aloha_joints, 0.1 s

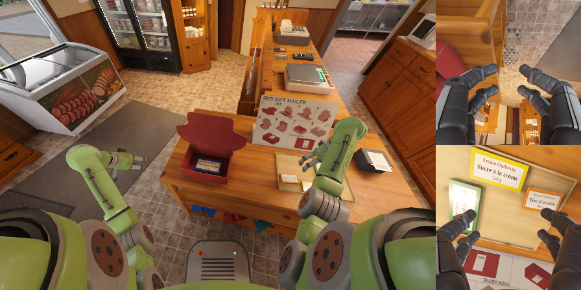R joints 35 -1 74 37 54 -140 -78, 468 -467 982, 1 -1 -100, -13 99 -1, 93, tips 19 -54 147, 18 55 146, -18 55 146, -18 -55 146. L joints 39 -24 67 77 70 -128 -86, 477 380 1000, 47 -15 -87, 23 97 -5, 30, tips 18 23 147, 18 -23 147, -18 -23 147, -18 23 147. Torso joints 761. Base. Head 0 52. Camera 108 0 1601, 62 0 -79, 0 -100 0
[0.672, -0.416, 1.169, 1.349, 1.227, -2.227, -1.508, 0.24, 0.018, 0.023, 0.147, 0.018, -0.023, 0.147, -0.018, -0.023, 0.147, -0.018, 0.023, 0.147, 0.608, -0.014, 1.284, 0.651, 0.947, -2.452, -1.366, 0.74, 0.019, -0.054, 0.147, 0.018, 0.055, 0.146, -0.018, 0.055, 0.146, -0.018, -0.055, 0.146, 0.761, 0.000, 0.000, 0.000, 0.000, 0.902]

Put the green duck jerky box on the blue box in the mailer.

[0.672, -0.416, 1.169, 1.350, 1.226, -2.226, -1.508, 0.24, 0.018, 0.023, 0.147, 0.018, -0.023, 0.147, -0.018, -0.023, 0.147, -0.018, 0.023, 0.147, 0.694, 0.189, 1.133, 0.555, 0.888, -2.372, -1.362, 0.74, 0.019, -0.055, 0.147, 0.018, 0.055, 0.147, -0.018, 0.055, 0.146, -0.018, -0.054, 0.146, 0.761, 0.000, 0.000, 0.000, 0.001, 0.902]
